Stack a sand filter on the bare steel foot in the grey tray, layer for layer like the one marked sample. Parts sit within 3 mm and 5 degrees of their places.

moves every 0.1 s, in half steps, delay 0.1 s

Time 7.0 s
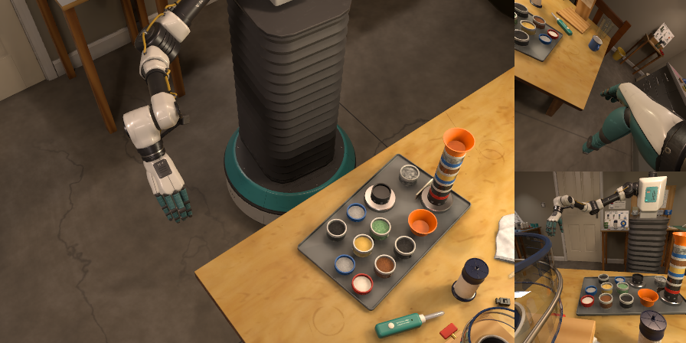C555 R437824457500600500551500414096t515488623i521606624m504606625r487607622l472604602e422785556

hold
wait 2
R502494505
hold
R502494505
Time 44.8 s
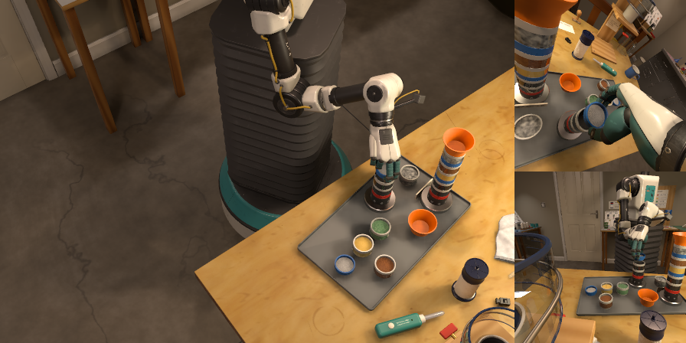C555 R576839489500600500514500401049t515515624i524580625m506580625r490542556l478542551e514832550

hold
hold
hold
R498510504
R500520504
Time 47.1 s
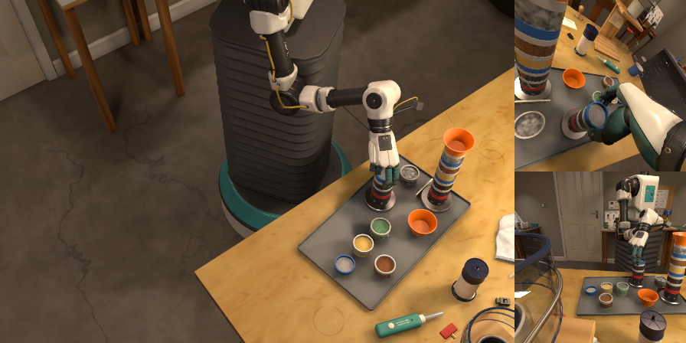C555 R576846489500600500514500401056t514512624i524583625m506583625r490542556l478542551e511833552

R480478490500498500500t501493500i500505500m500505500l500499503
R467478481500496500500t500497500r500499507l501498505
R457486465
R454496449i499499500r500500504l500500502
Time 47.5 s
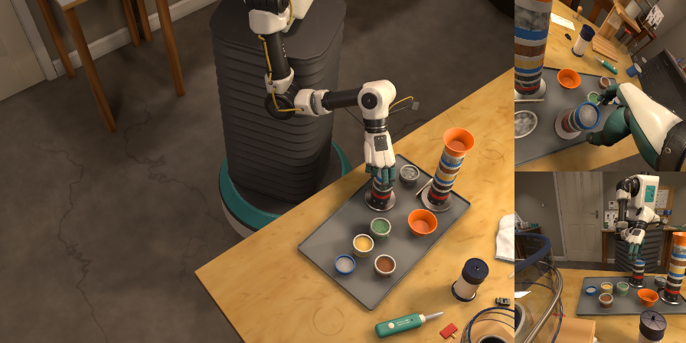C555 R570843485500600500516500401067t515506624i524588625m506588625r490540563l479540556e504832544

R458512433500502500500r500500502l500500502
R466524422500504500500r500500502
R475536413500508500500l500500502
R481540409498510499500
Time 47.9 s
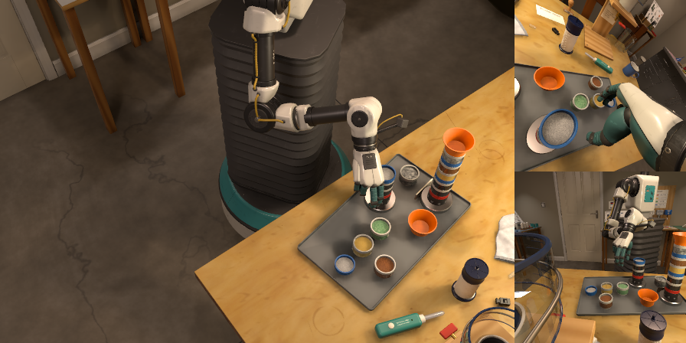C555 R563848470500600500514500401066t515506624i523588625m506588625r490540566l478540558e491826528

R487540412498508499500
R491538421498508499500
R493536434498506499500l501499501
R495534448498506499500
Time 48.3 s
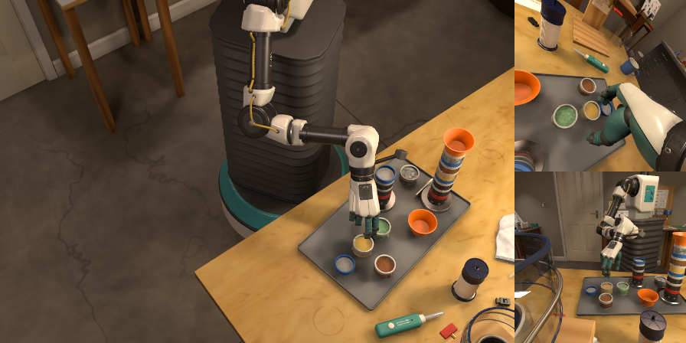C555 R560856453500600500508500400066t515506624i523588625m506588625r490540566l478540559e490821520

R495528466
R497520480
R497512492
R501504498
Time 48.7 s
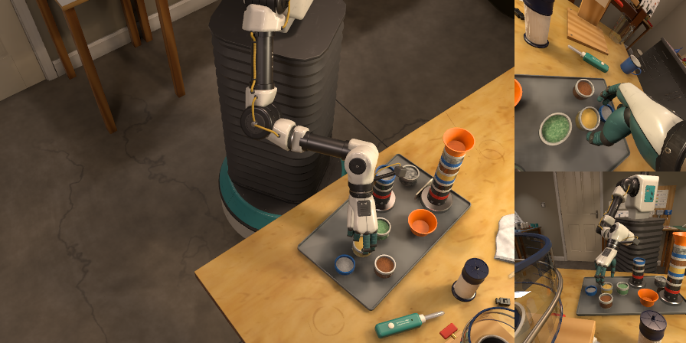C555 R560862448500600500507500400066t515506624i523588625m506588625r490540566l479539560e491820519

hold
R501498503
hold
hold
R499504502
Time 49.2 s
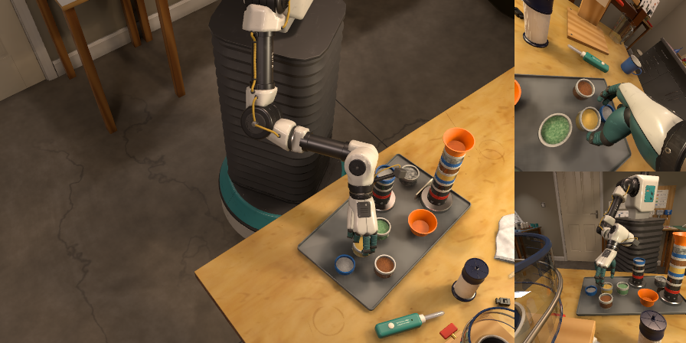C555 R560862448500600500507500400066t515506624i523588625m506588625r490540566l479539560e492821519

R500512504
R500524504
R500530504
R499530502
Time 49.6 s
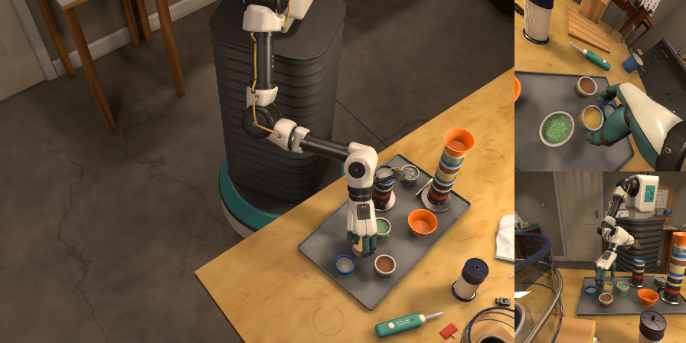C555 R560867448500600500507500400066t515506624i523588625m506588625r490540566l479539560e492822521

R499524502
R501516503
R501508503
R499502502
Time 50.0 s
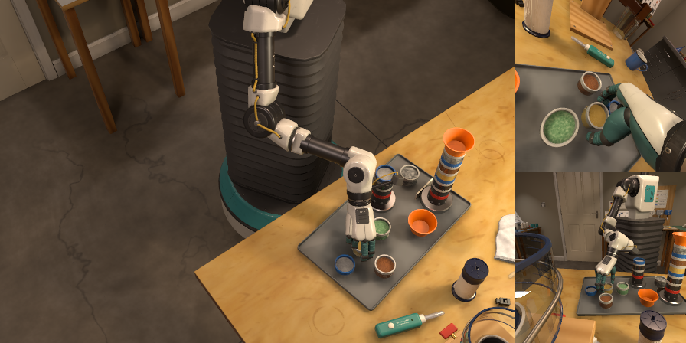C555 R560871448500600500507500400066t515506624i523588625m506588625r490540566l479539560e493823523

hold
hold
hold
Rt500512500i500488500m500488500
hold
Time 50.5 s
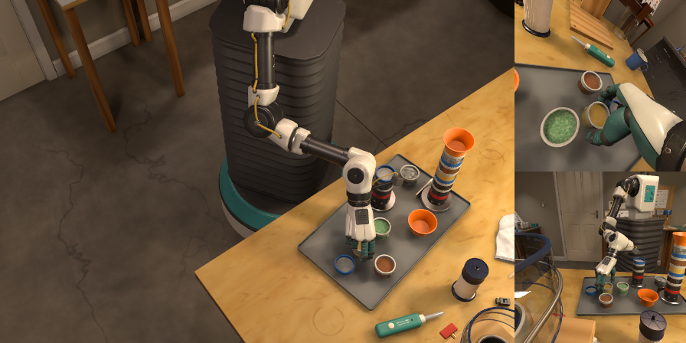C555 R560871448500600500507500400054t515512625i523581625m506581626r490540566l479539560e493823523

Rt500501500i500499500m500499500
Rt501503500i500501500m500501500r500500499l500500499
Rt501510499i500498500m500498499r500500497l500500497
Rt501515498i500492499m500492498l501500497
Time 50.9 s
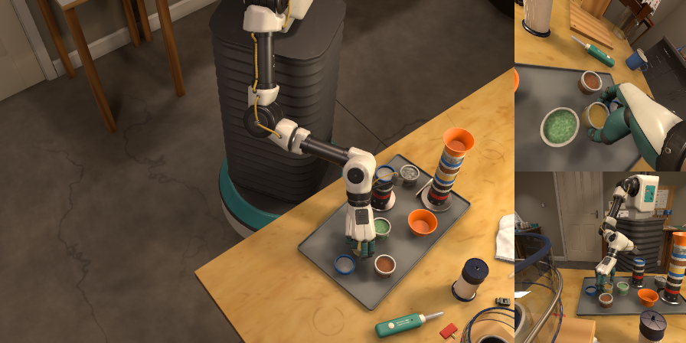C555 R560871448500600500507500400052t515514625i524581625m506581626r490540565l479539558e493823523

Rr500500497
Rt500514498i499490499m500491498r500500497l501501498
R501494503t501514498l500500498
R501488503r500500497l500500498
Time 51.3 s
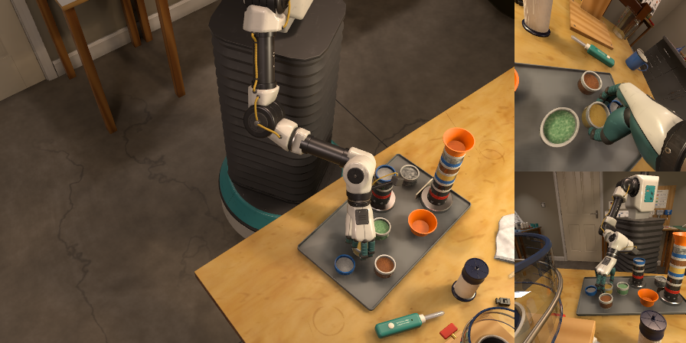C555 R560871448500600500507500400049t515515624i524579625m507579625r490540561l479539555e493823523

R501478503i499492499l500500498
R500466504t501515498r500501497l500501498
R499450511502498501500
R500432518502496501500
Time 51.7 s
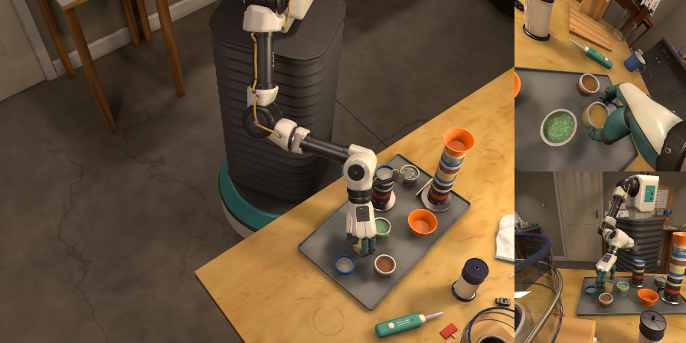C555 R560864449500600500507500400049t515515624i524579625m507579625r490541558l479540553e492822521

R504416527500496500500m500493499r499501498l500501499
R512410538500494500500
R519408550500492500500
R525412557502492501500
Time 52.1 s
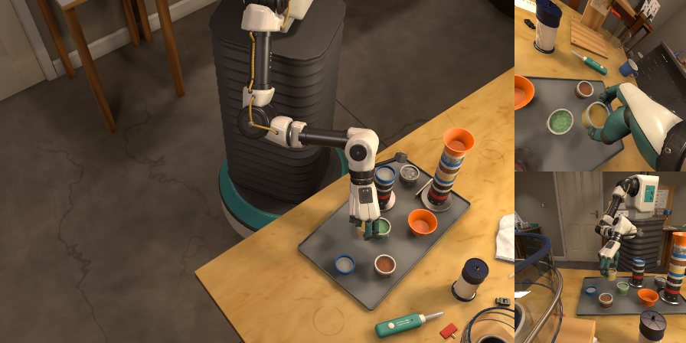C555 R561849455500600500511500401049t515515624i524579625m507579625r490542557l478541552e489820518

R531418567502492501500r500502499l500501499
R536426575500490500500
R537438582500490500500
R538452584500490500500
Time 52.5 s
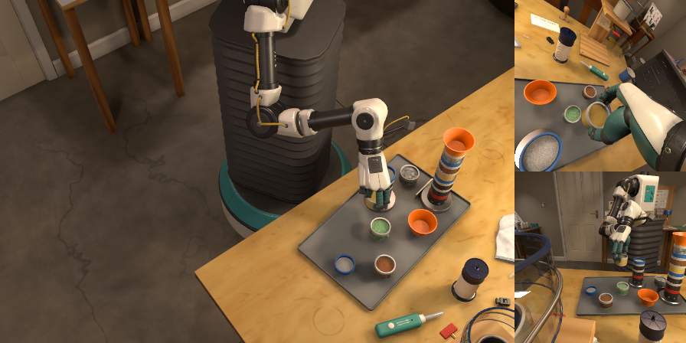C555 R568834470500600500517499402049t515515624i524579625m507579625r490543556l478542551e499824524

R535468581502492501500
R532482573502494501500
R525494560500496500500
R518502548500496500500
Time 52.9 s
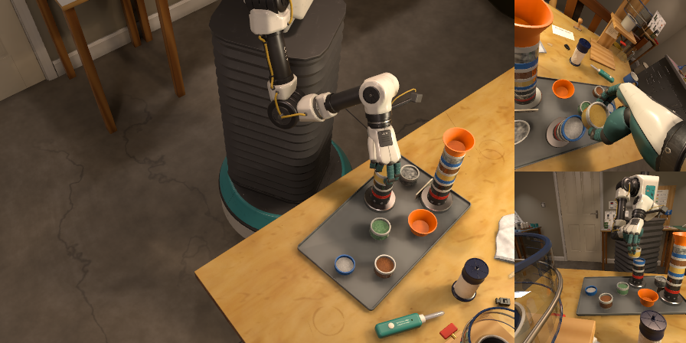C555 R575831485500600500522500402049t515515624i524579625m507579625r490543556l478542551e512829540

R510504532
R507504522
R503502511500498500500
R502500505
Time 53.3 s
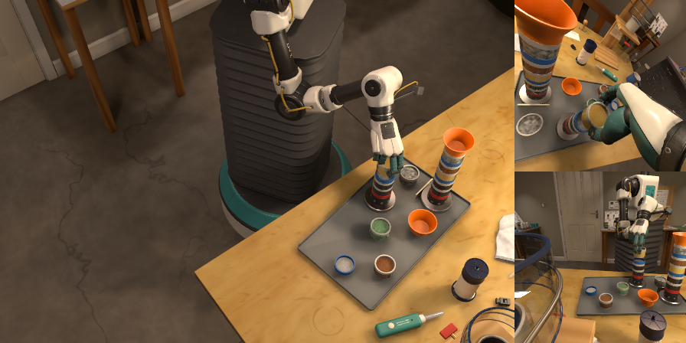C555 R576832489500600500523500403049t515515624i524579625m507579625r490543556l478542551e515830546

R501498503
hold
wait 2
R500504504
R499510506
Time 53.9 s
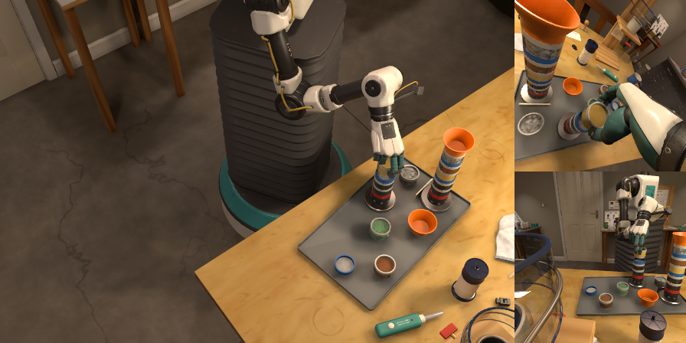C555 R576832489500600500524500403049t515515624i524579625m507579625r490543556l478542551e515831546

R499516506t502515498
R500514504
R501512503
R501510503
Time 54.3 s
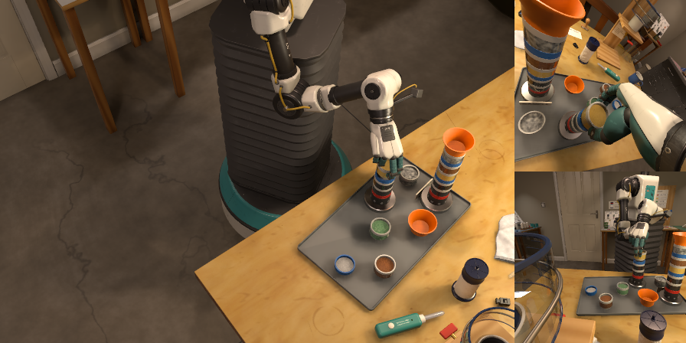C555 R576836489500600500524500403049t516515624i524579625m507579625r490543556l478542551e513831548

R501508503
R501506503
R501504503
R500502504
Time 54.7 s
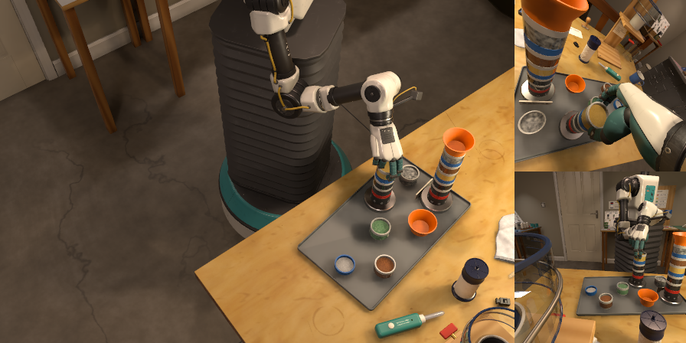C555 R576838489500600500524500403049t516515624i524579625m507579625r490543556l478542551e512832548

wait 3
R499498502t501508500i499496500m500497500
R499500502t500501500i500499500m500499500
Rt500498500i500502500m500502500
R499498502t500496500i500504500m500504500
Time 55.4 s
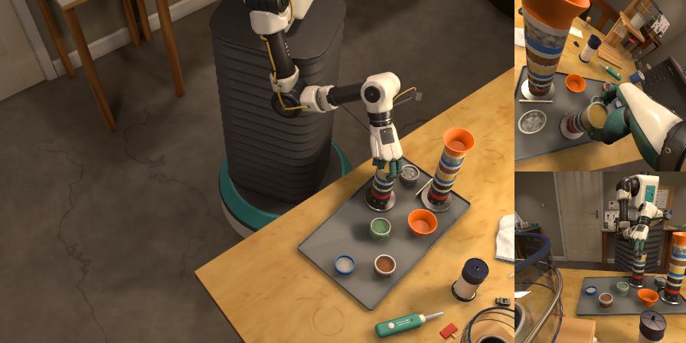C555 R576839489500600500524500403053t516513625i524581625m507581625r490543556l478542551e512832549

R497490501t500492500i500509500m500509500r500499502l500499501
R495482497i500507500m500507500r500496504l501497503
R485472486500496500500t500496500i500504500m500504500r500499505l500499504
R474468471500492500500r500499503l500500504
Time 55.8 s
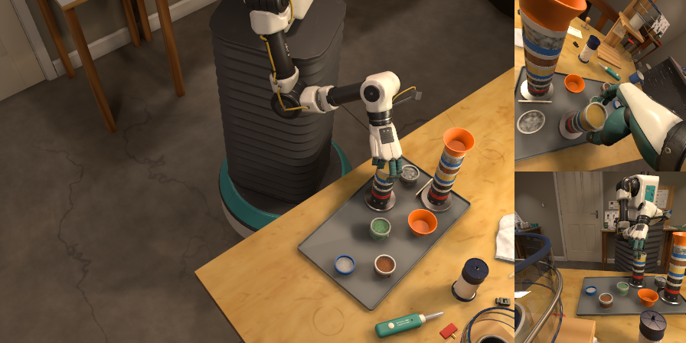C555 R574835487500600500525500403067t515506625i524588625m507588625r490541560l478540554e511831546

R466474451500488500500r500501504l501499504
R467488436500486500500l501499504
R476506420500488500500r500501503l501499503
R485522411500490500500r500500502
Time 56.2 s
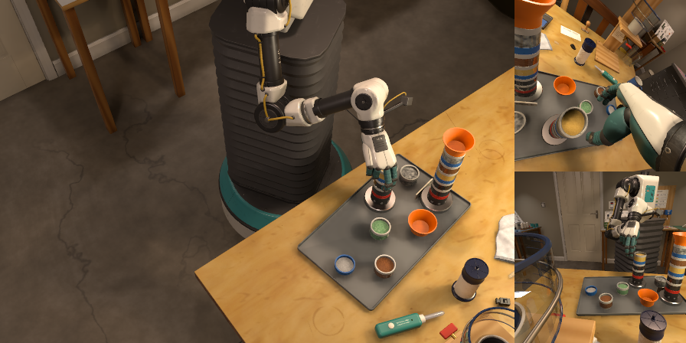C555 R569835473500600500533500406067t515506625i524588625m507588625r490542564l479539559e496825526

R496536403500492500500l500500501
R505546399498494499500r500499501
R512552398498496499500r500499501
R515554400498496499500
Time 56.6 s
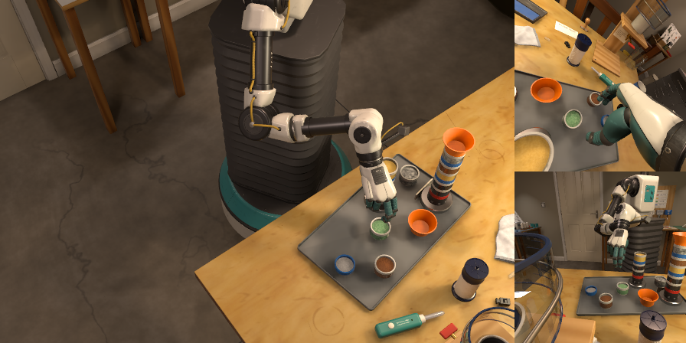C555 R569845453499600501537501407067t515506625i524588625m507588625r490541565l478539559e491817514

R516554407498496499500
R515554413498496499500
R513552430
R512546446
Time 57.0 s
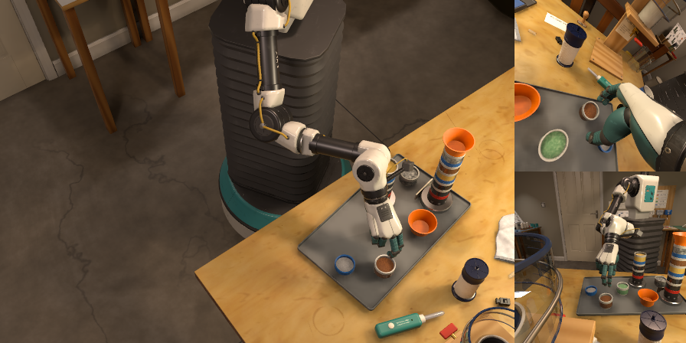C555 R572854437499600501539501408067t515506625i524588625m507588625r490540566l478539559e501815512

R508538466
R506528480
R503518495
R502508501498498499500
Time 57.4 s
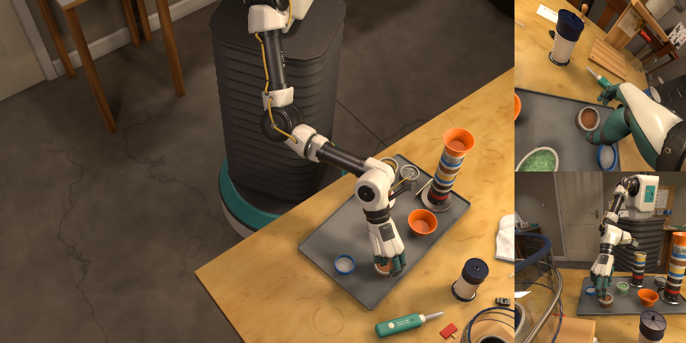C555 R573861432500600501539501408067t515506625i524588625m507588625r490540566l478539559e506814512

hold
hold
hold
R498502504
R498510504
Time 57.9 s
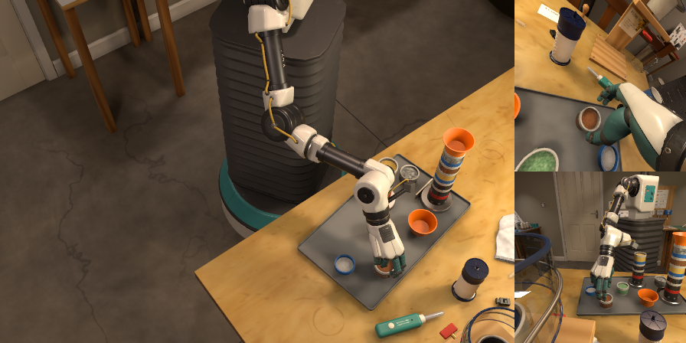C555 R573862432500600500540500408067t515506625i524588625m507588625r490540566l478539559e506815512

R497524505
R498530504
R498530504
R498524504
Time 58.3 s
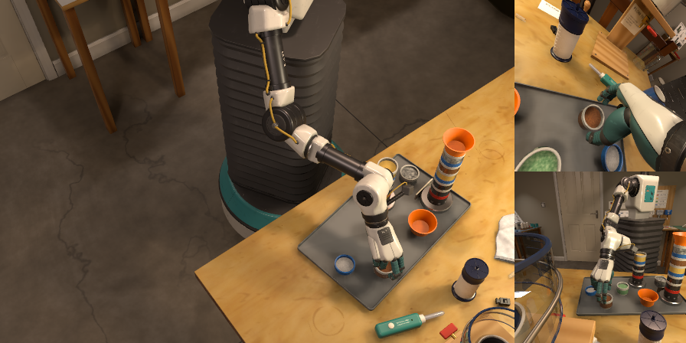C555 R573867432500600500540500408067t515506625i524588625m507588625r490540566l478539559e507816513

R500516504
R499508502
hold
R499498502
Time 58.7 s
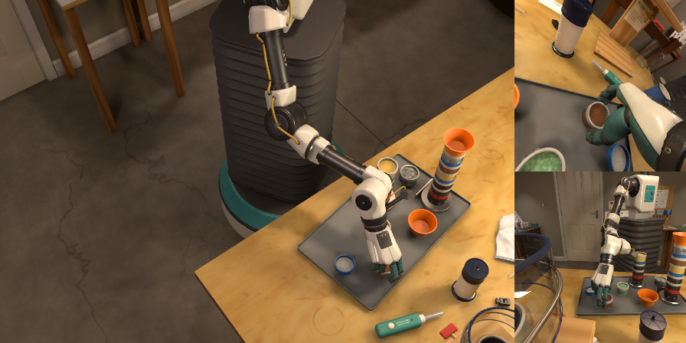C555 R573871432500600500540500408067t515506625i524588625m507588625r490540566l478539559e508816514

hold
hold
Rt500511500i500488500m500488500
hold
Rt499510500i500490500m500493500
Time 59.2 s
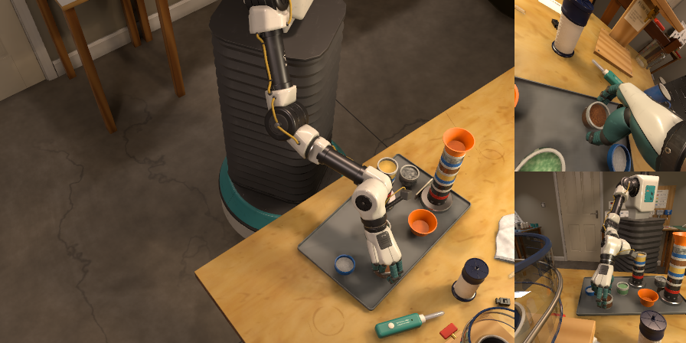C555 R573871432500600500540500408056t515511625i524582626m507582626r490540566l478539559e508816514

Rt500499500i500499500
Rt500504499i499498499m500497499
Rt501511498i499495499m499494498r500500497l501500497
Rt501515498i499494499m499493498
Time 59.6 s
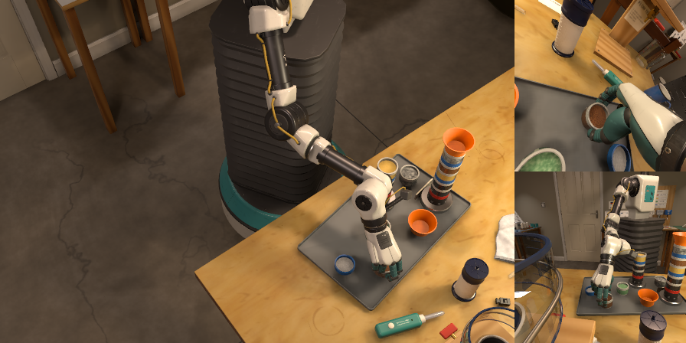C555 R573871432500600500540500408051t515512625i524578625m507579625r490540565l478539559e508816514

Rr500500497
R499492502t501515498i500492499m500492498r500500497l501501498
R498488504l501501498
R499478506t500515498r500500497l500500498
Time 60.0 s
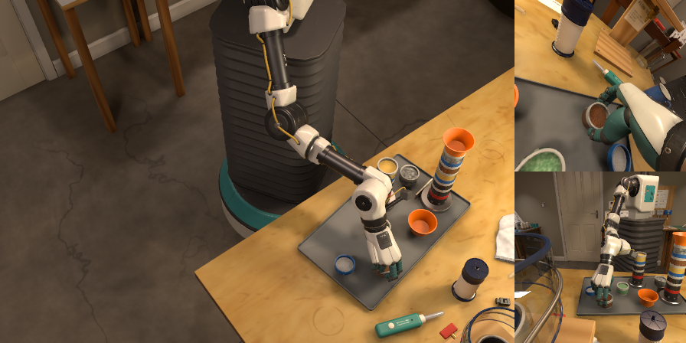C555 R573871432500600500540500408049t516514624i524578625m506578625r490540561l479540555e508816514

R502464510r500500497l500500498
R504446518500498500500
R506430528500496500500r500501498l500501498
R509420540500494500500
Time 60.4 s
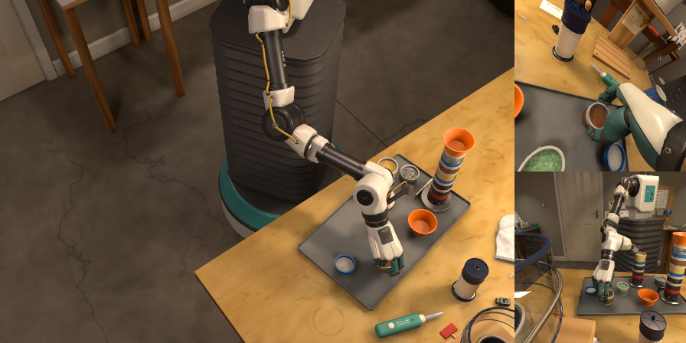C555 R573862435500600500541500409049t515514624i524578625m506578625r490541558l479540553e504816513

R511412553500492500500
R513410563500490500500i499492499r500501499l500501499
R512410569500490500500
R512410573500490500500
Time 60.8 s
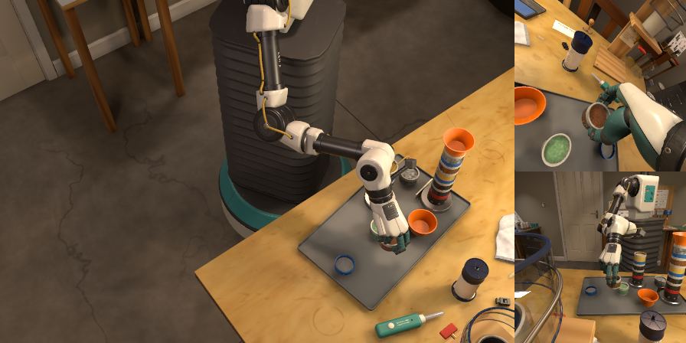C555 R576845446500600499546499411049t515514624i524578625m506578625r490542557l478541552e499816513

R512414578502488501500r499501499
R509420583502488501500
R508428590502488501500
R504440594502488501500
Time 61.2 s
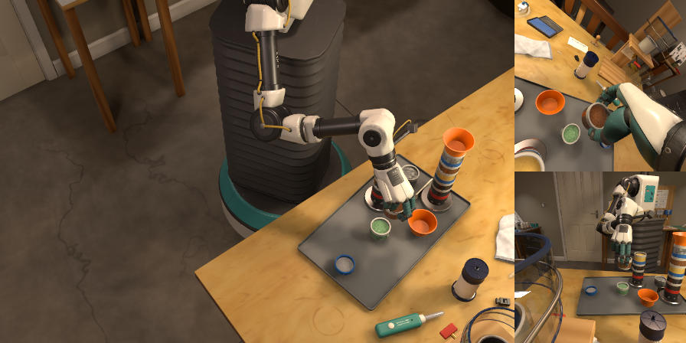C555 R578829462500600499553499415049t515514624i524578625m506578625r490542556l478542551e499817514

R501452595502488501500
R498466591500488500500
R497482584500490500500
R497492572502492501500
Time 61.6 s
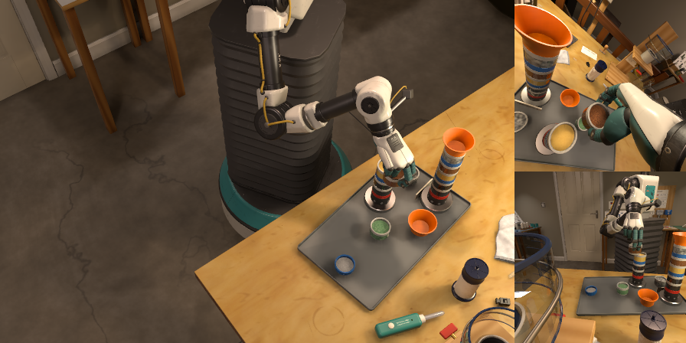C555 R577823478500600499559499419049t515514624i524578625m506578625r490542556l478542551e503823522

R496500556502494501500
R496504538
R497504523
R500502513500498500500
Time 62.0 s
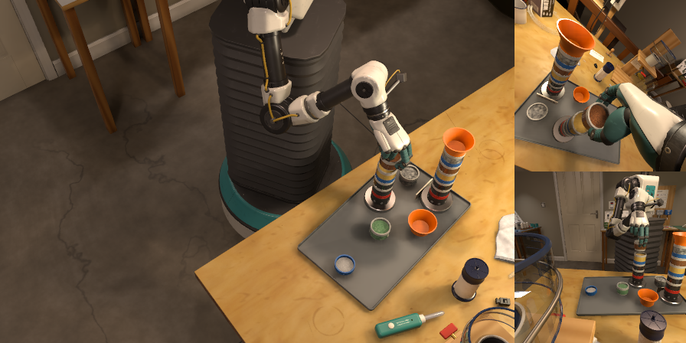C555 R576823488500600499562499421049t515514624i524578625m506578625r490542556l478542551e505827530

hold
R500498504
hold
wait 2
R502504505
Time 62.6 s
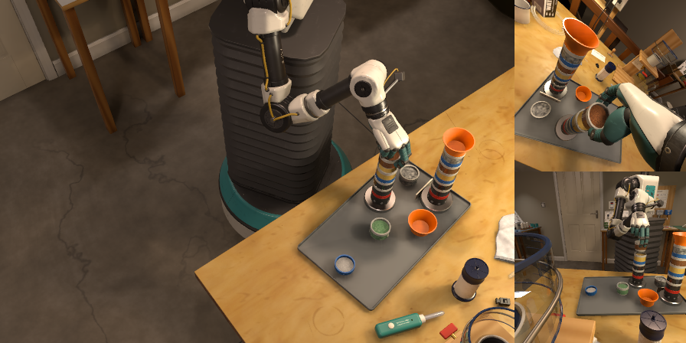C555 R576824489500600500562499422049t515514624i524578625m506578625r490542556l478542551e505827531

R504514506
R504518506
R502514505
R501512503
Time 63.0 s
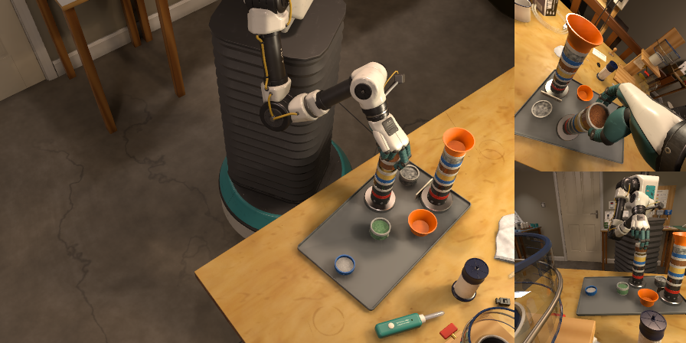C555 R577827489500600500562500422049t515514624i524578625m506578625r490542556l478542551e504828534

R501512503
R499510502
R499506502
R499504502
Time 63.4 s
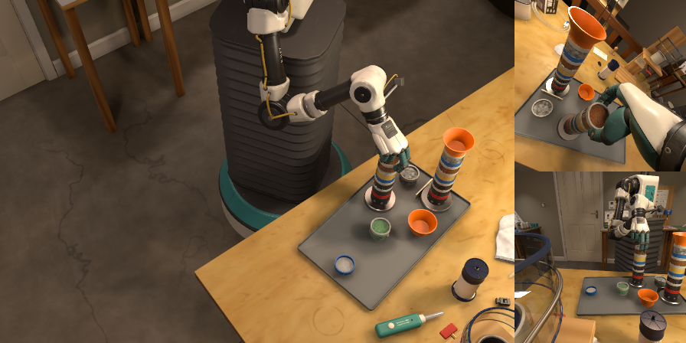C555 R577830489500600500562500422049t515514624i524578625m506578625r490542556l478542551e502829535

Rt502515498i498492499m501492499
R501498503
R501498503
hold
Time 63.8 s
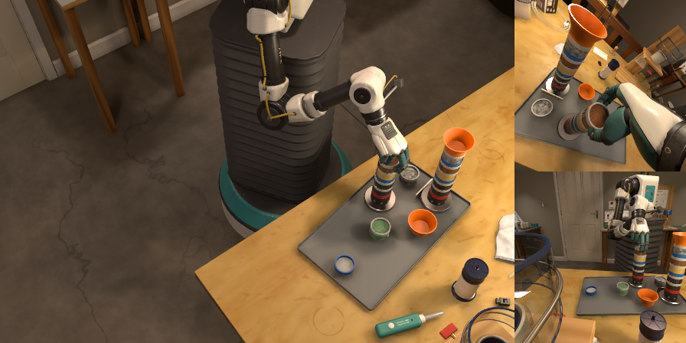C555 R577831489500600500562499422050t516513624i524578625m507578626r490542556l478542551e502829535

hold
Rt500507500i500496500m500496500
R501500503t499500500i500499500m500499500
Rt500498500i500502500m500502500
Rt500496500i500504500m500504500
R497494501t500492500i500509500m500510500r500499502l500499501
R494488495t500494500i500508500r500499504l500498504
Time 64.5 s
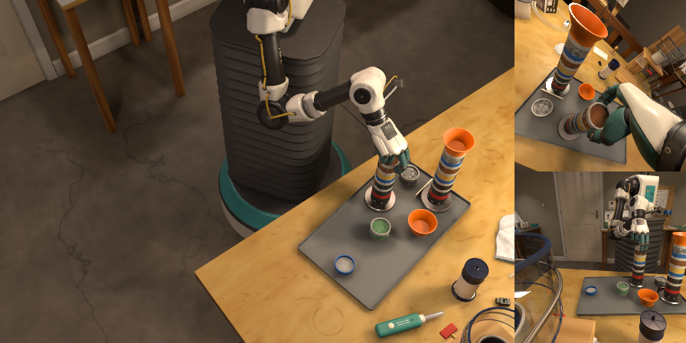C555 R577831489500600500562500422060t515508624i524583625m507583626r490542557l478541552e502829535

R485490481500498500500t500497500m500505500l500499503
R474500467r500499506l501499506
R461512449500496500500l501499504
R454522432500496500500r500499505l501499504
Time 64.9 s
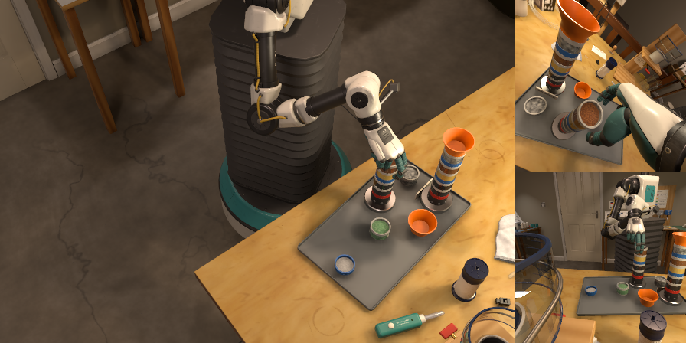C555 R572831482500600499563500423068t515505624i524588625m507588626r490541563l478539558e489822522

R452532419500496500500r500500502
R453540411r500500502
R457542408501496498500
R458546407
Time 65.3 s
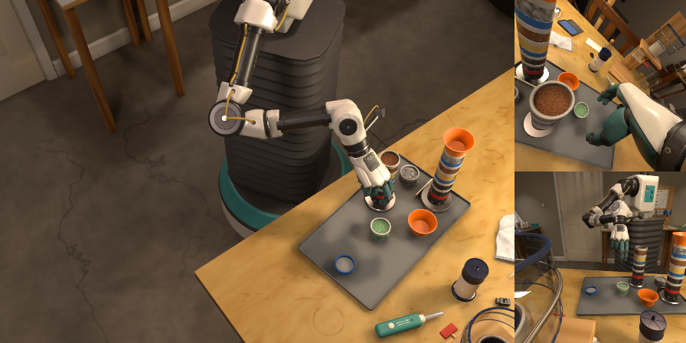C555 R562839465500600500565500424068t515505624i524588625m507588626r490540566l479539560e467796502

R459548409500496500500
R456550410
R456552415498496499500
R457552422498496499500
